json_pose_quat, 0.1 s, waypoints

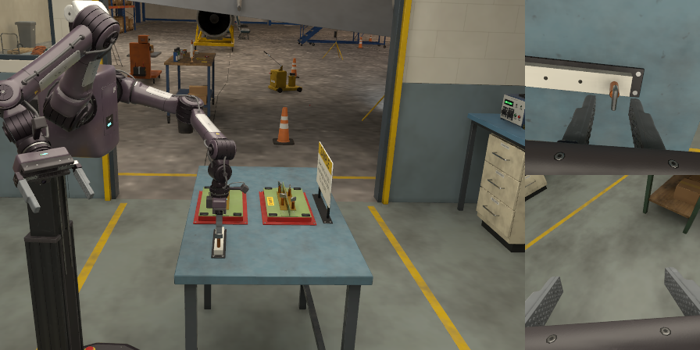R 227 -673 444, 59 -54 -60, -67 -74 1, 110. L 499 -21 98, -1 0 -100, 8 -100 0, 35. Base. Camera 653 -1698 853, 0 95 -31, 100 2 3
{"right": {"position": [0.227, -0.673, 0.444], "rotation": [0.166, 0.836, -0.317, 0.417], "gripper": 0.110}, "left": {"position": [0.499, -0.021, 0.098], "rotation": [0.000, -0.999, -0.042, 0.003], "gripper": 0.035}, "base": [0.000, 0.000, 0.000]}

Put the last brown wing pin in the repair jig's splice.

{"right": {"rotation": [0.166, 0.835, -0.316, 0.418]}, "left": {"position": [0.500, -0.025, 0.080], "rotation": [0.001, -0.999, -0.043, -0.002]}, "base": [0.000, 0.000, 0.001]}
